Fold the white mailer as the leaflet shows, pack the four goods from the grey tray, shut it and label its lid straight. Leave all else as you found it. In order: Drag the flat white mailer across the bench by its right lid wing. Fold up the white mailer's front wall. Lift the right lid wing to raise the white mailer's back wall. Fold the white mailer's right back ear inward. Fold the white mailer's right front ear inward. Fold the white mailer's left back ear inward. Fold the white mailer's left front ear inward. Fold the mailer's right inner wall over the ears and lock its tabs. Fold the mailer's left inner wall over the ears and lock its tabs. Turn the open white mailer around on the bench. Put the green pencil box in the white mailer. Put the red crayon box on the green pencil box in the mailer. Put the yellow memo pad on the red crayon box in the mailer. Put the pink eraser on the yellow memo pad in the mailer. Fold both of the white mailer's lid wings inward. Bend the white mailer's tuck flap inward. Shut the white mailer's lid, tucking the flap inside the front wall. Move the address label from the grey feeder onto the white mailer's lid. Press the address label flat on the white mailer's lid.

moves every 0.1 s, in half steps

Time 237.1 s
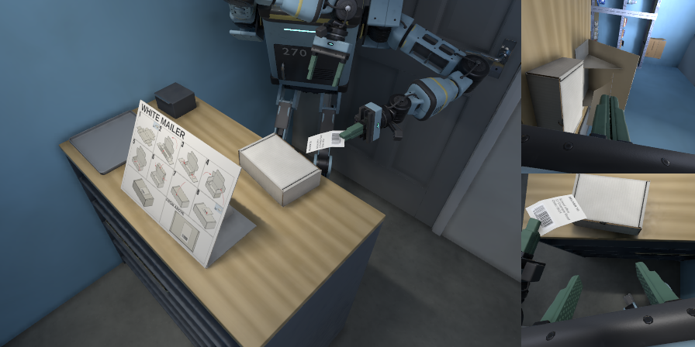C545 R550651500478590462414500551076e486588527 L561670453415510448487401502000e673656516

B493493557
B494494550
B494495545
B495495539
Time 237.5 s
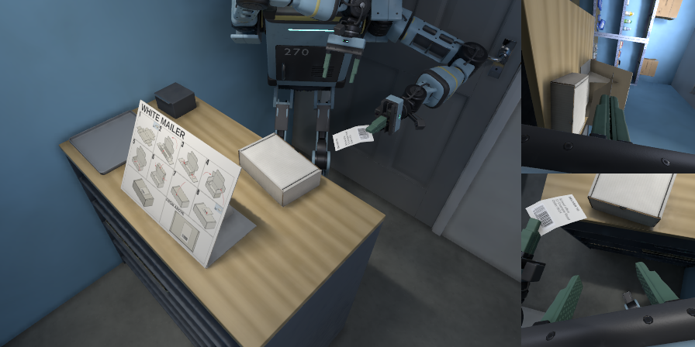C545 R562651504483590460408500538076e496588521 L579670458423510437486401500000e682656540

B496496532
B497497525
B498498518
B498499511
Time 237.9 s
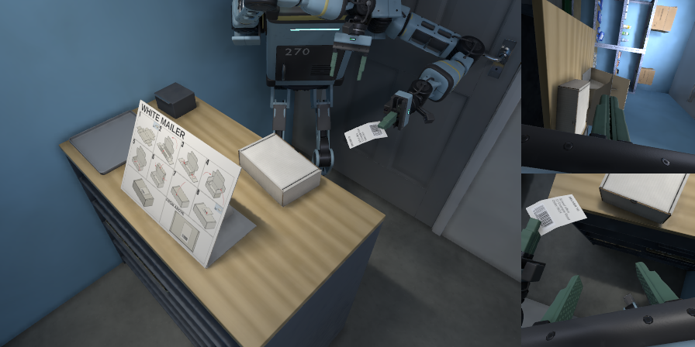C545 R569651507487590458405500530076e501588519 L589670463429510430486401499000e685656552

hold
hold
hold
hold
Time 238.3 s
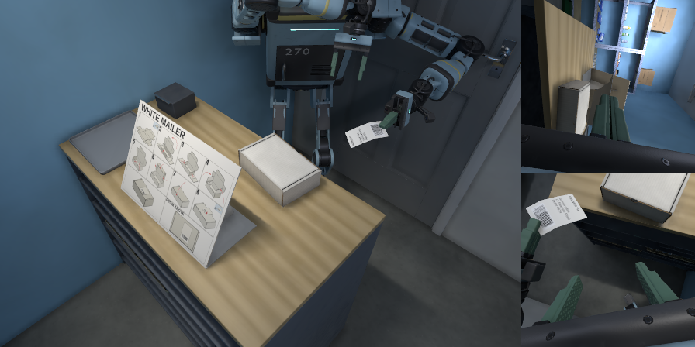C545 R569651507487590458405500530076e502588519 L590670463429510430486401499000e685656553

hold
R493502496500500500494
R461508471503494500500
R429516444507488498489 L492500500500498500500
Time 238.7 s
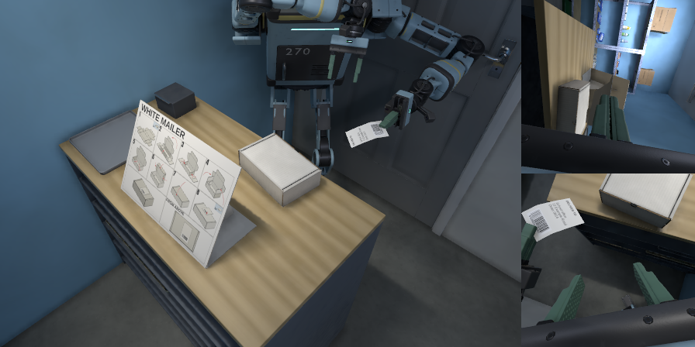C545 R565651504487590459404500528070e497589517 L590670464429510430486401499000e685656553

R411522430510486498500 L445504505501488499500
R409522430508486500494 L398508510501478499500
R411520433508486500500e400528494 L379508513501472499500
R413520432508486500494e404528501 L377510514500470497500
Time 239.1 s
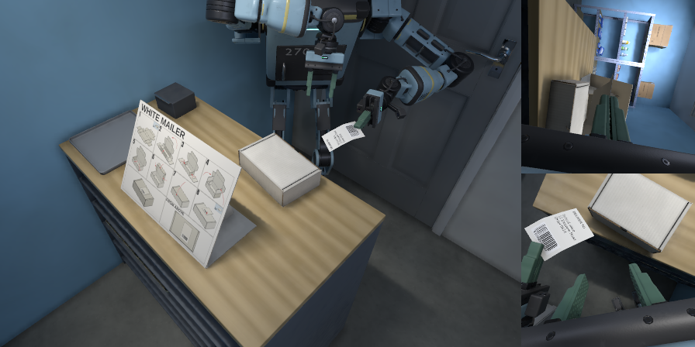C545 R543657487493593464401499516053e474595513 L568671465442511419486401496000e675665542

R413520432508486500500e408534505 L376508516500470497500
R411522430507486498494e415536510 L376508516501472499500
R411520430507486498500e424536512 L379508516501472499500
R413518432507486498494e432534515 L379508516500470497500
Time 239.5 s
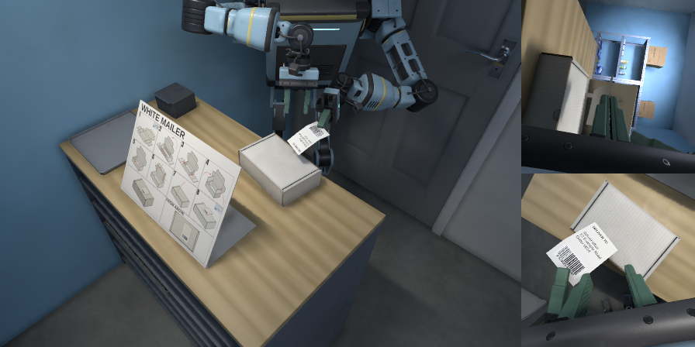C545 R526661473497595468400499507047e455603515 L545673468458512410486401493000e643682526

R413522432508486500500e444532515 L380510517500470497500
R411520430508486500494 L387512513501472499500
R411520430507486498500 L418528493500482500500
R419520435507486498500 L449544475500490500500
